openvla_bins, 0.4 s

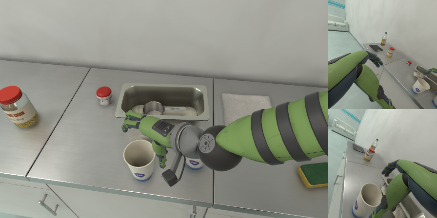R -49 97 580, -27 43 86, -69 -71 14, 118, tips 15 -25 142, 23 110 144, 6 110 144. L -261 286 259, 37 -2 93, 85 42 -32, 118, tips 15 27 141, 23 -110 144, 6 -110 144. Camera 675, -1 -67 -74

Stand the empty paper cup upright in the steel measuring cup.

118 150 160 122 130 126 223 128 132 128 128 123 128 128 124 128 128 128 128 128 128 128 255 128 128 128 128 128 128 128 128 128
